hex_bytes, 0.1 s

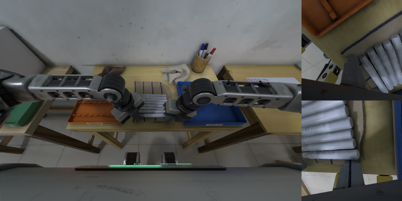R 75 423 183, -34 94 0, 94 34 0, 2. L -62 417 184, 21 98 -1, 70 -14 70, 0. Base. Head 0 56. Camera 440, 0 83 56, 100 0 0

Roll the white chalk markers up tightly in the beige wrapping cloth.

8017FB801832800800FFF7FC8058078308118CDFFF800800800800800
